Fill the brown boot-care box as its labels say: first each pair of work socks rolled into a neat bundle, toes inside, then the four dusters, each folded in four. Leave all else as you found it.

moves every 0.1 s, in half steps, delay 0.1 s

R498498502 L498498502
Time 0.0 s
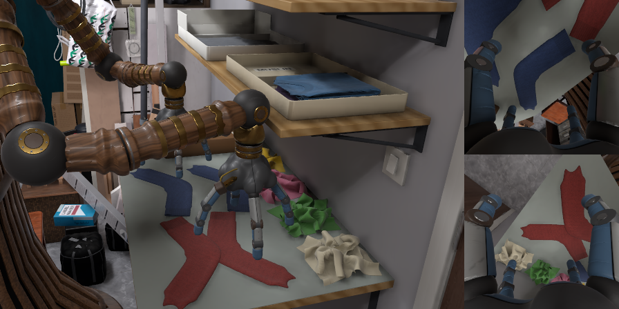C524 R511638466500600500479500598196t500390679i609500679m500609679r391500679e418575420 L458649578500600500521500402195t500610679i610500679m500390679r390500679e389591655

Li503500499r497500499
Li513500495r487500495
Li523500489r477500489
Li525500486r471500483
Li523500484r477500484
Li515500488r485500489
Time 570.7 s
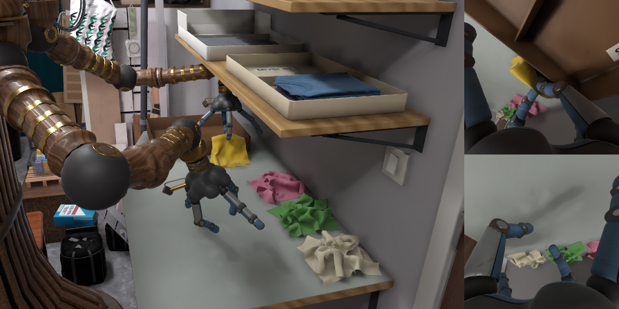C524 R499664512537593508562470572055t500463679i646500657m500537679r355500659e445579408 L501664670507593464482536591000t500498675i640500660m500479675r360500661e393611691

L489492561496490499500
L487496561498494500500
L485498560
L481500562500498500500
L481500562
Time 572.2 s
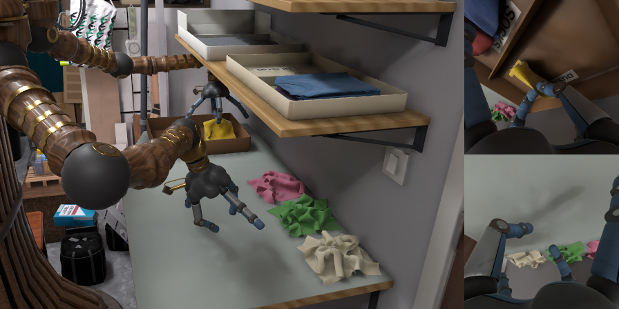C524 R499664512537593508562470572055t500463679i646500657m500537679r355500659e445579408 L489665720509594468475533591000t500498675i640500660m500479675r360500661e387600701

L486504536514500504500
L487504534512500502500
L491502519
L495498505502500500500
hold
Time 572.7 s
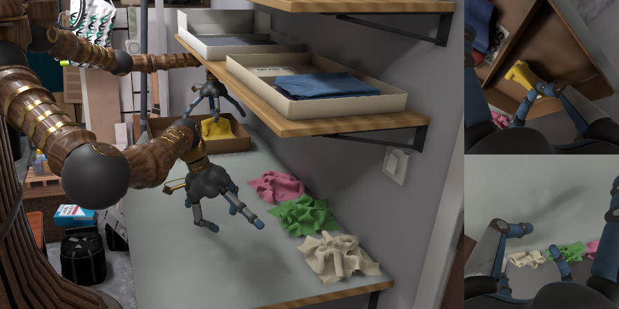C524 R499664513537593508562470572055t500463679i646500657m500537679r355500659e445579408 L487667728507597476475525594000t500498675i640500660m500479675r360500661e387598702

L500496498502500500500
hold
L499498496
hold
hold
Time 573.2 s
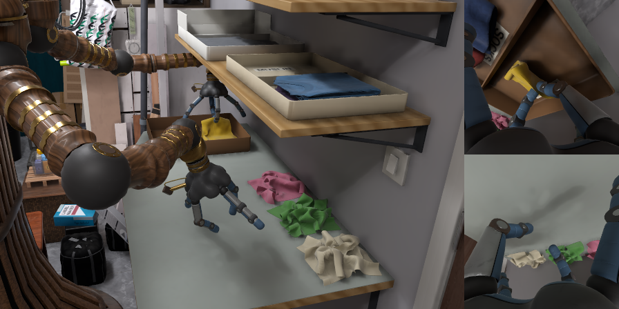C524 R499664512537593508562470572055t500463679i646500657m500537679r355500659e445579408 L487667728506597477475524594000t500498675i640500660m500479675r360500661e387597702

hold
L495498509506500501500
L491500521510500503500
L490502527512500504500
L490504529516500504500
L490506529518500505500e504488503
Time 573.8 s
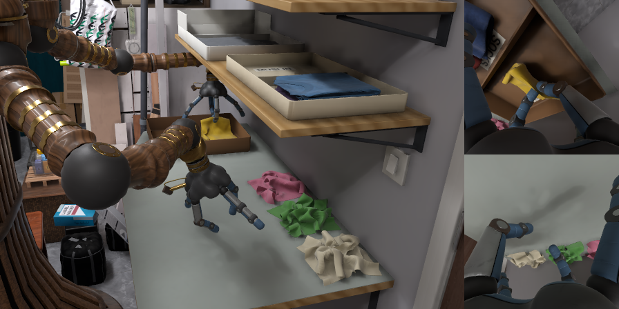C524 R499664512537593508562470572055t500463679i646500657m500537679r355500659e445579408 L486668733504598482475518595000t500498675i640500660m500479675r360500661e387597702

L490508529519500505500e504488503
L490512525519500505500
L493512519516500502500
L495506509
L496500501504500501500
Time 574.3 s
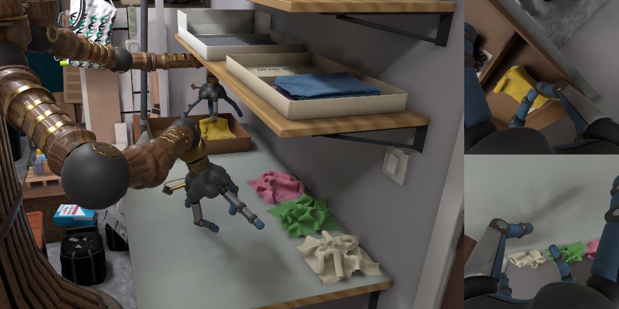C524 R499664512537593508562470572055t500463679i646500657m500537679r355500659e445579408 L484671741500600499474501597000t500498675i640500660m500479675r360500661e386595703

hold
hold
hold
hold
L499496496
hold
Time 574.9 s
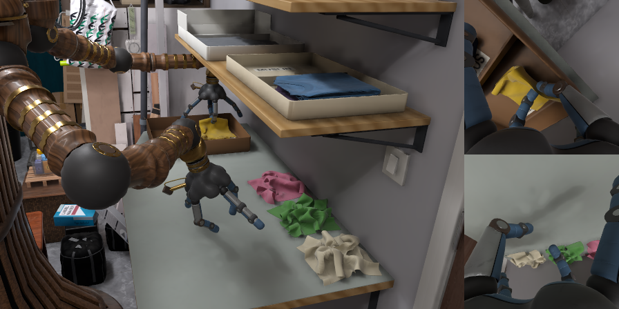C524 R499664512537593508562470572055t500463679i646500657m500537679r355500659e445579408 L483672741500600500474500597000t500498675i640500660m500479675r360500661e386595703

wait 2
Lt500509501m500491501
hold
Lt500509501
Lt500512503m500488503
Lt500513503m500488503
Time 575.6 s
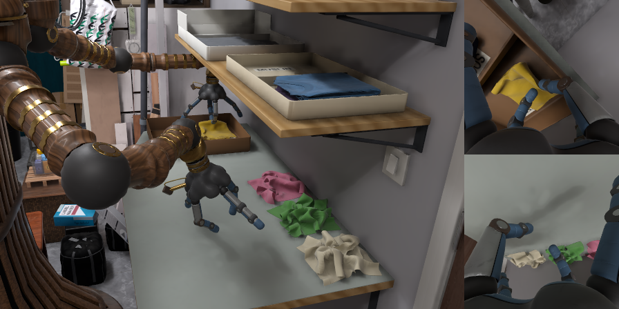C524 R499664512537593508562470572055t500463679i646500657m500537679r355500659e445579408 L483672741500600500474500597014t500506676i640500660m500473676r360500661e385595703

Lt500511503m500488503
Lm500491502
hold
Lt500502500
Lt500502500m500499500
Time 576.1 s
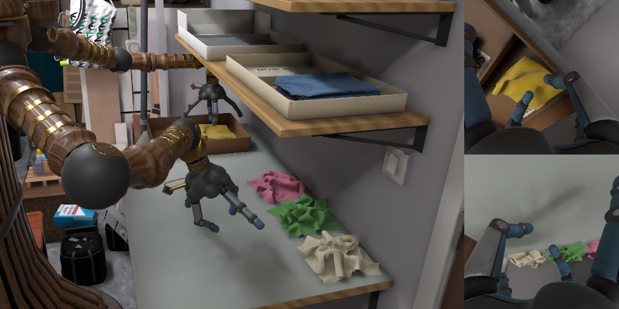C524 R499664512537593508562470572055t500463679i646500657m500537679r355500659e445579408 L483671741500600500474500597041t500519679i640500660m500459679r360500661e385595703

hold
Lt500502501
Lt500502501
hold
L499488496494500499500t500519500i506500497m500506500r494500497
L499470494482500495500t500521498m500500499
L498462486477500492500t500525498m500494500
L495470477475500492500t500530498m500486500
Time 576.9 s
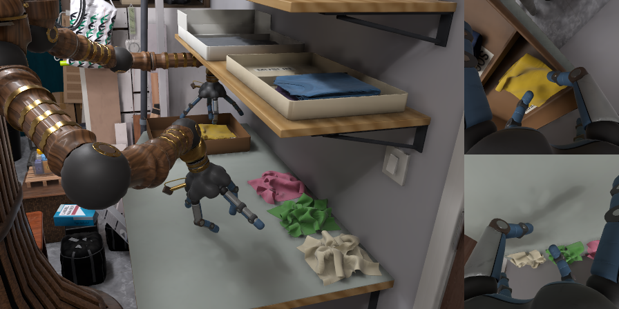C524 R499664512537593508562470572055t500463679i646500657m500537679r355500659e445579408 L484669740501600494474506597053t500533678i646500657m500460679r355500658e386594703

L498480461475500494500t500524500m500482500
L498484443473500494500t500512501m500486500
L501488429477498494500t500502502e491520495
L503490426482496495500t500498501e487524494
L508490422486496496500t500498501e489528490
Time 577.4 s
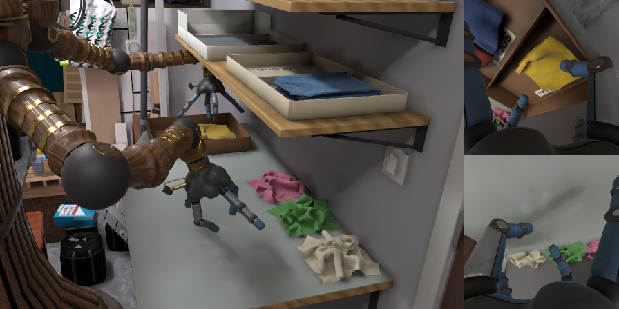C524 R499664513537593508562470572055t500463679i646500657m500537679r355500659e445579408 L484663727508595471475530592101t500562678i646500657m500441679r354500658e383598703

L508490418490494497500e489530490
L511488413492494497500
L514490409492494499500
L514494407492490499500
L516494405494486497500e495536481
